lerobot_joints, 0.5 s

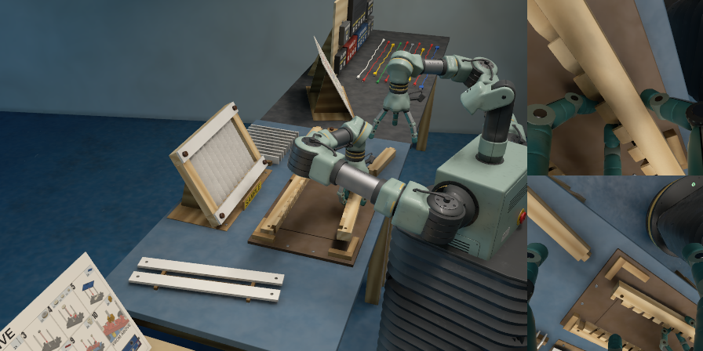R joints 119 52 -100 107 -110 121 77, 443 -281 1030, -1 0 -100, -44 90 0, 142, tips 0 -82 147, 71 41 147, -71 41 147. L joints 101 13 -98 106 -112 101 -96, 422 -1 900, -1 3 -100, -91 -40 -1, 41, tips 0 38 147, 23 -15 145, -16 -13 146. Torso joints 282. Base. Camera -391 1361 1886, 57 -66 -50, -76 -65 0
{"right_j1.pos": 119.4, "right_j2.pos": 52.2, "right_j3.pos": -100.2, "right_j4.pos": 107.4, "right_j5.pos": -110.4, "right_j6.pos": 120.5, "right_j7.pos": 77.4, "right_grip.pos": 100, "right_thumb_x.pos": 0.0, "right_thumb_y.pos": -81.8, "right_thumb_z.pos": 146.7, "right_index_x.pos": 70.7, "right_index_y.pos": 40.8, "right_index_z.pos": 146.7, "right_middle_x.pos": -70.7, "right_middle_y.pos": 40.8, "right_middle_z.pos": 146.7, "left_j1.pos": 101.0, "left_j2.pos": 13.0, "left_j3.pos": -97.7, "left_j4.pos": 106.1, "left_j5.pos": -112.1, "left_j6.pos": 100.8, "left_j7.pos": -95.6, "left_grip.pos": 29, "left_thumb_x.pos": 0.0, "left_thumb_y.pos": 37.8, "left_thumb_z.pos": 146.6, "left_index_x.pos": 22.7, "left_index_y.pos": -14.8, "left_index_z.pos": 144.8, "left_middle_x.pos": -15.5, "left_middle_y.pos": -13.1, "left_middle_z.pos": 145.6, "t1.pos": 281.8, "forward.pos": 0.0, "left.pos": 0.0, "turn_left.pos": 0.0}

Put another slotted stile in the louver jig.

{"right_j1.pos": 119.4, "right_j2.pos": 52.1, "right_j3.pos": -100.2, "right_j4.pos": 107.4, "right_j5.pos": -110.3, "right_j6.pos": 120.6, "right_j7.pos": 77.4, "right_grip.pos": 100, "right_thumb_x.pos": 0.0, "right_thumb_y.pos": -81.8, "right_thumb_z.pos": 146.7, "right_index_x.pos": 70.7, "right_index_y.pos": 40.8, "right_index_z.pos": 146.8, "right_middle_x.pos": -70.7, "right_middle_y.pos": 40.8, "right_middle_z.pos": 146.8, "left_j1.pos": 101.0, "left_j2.pos": 11.1, "left_j3.pos": -97.8, "left_j4.pos": 104.5, "left_j5.pos": -111.6, "left_j6.pos": 100.3, "left_j7.pos": -98.9, "left_grip.pos": 18, "left_thumb_x.pos": 0.0, "left_thumb_y.pos": 29.6, "left_thumb_z.pos": 144.7, "left_index_x.pos": 21.5, "left_index_y.pos": -11.4, "left_index_z.pos": 144.4, "left_middle_x.pos": -12.6, "left_middle_y.pos": -6.8, "left_middle_z.pos": 143.2, "t1.pos": 281.6, "forward.pos": 0.0, "left.pos": 0.0, "turn_left.pos": 0.0}
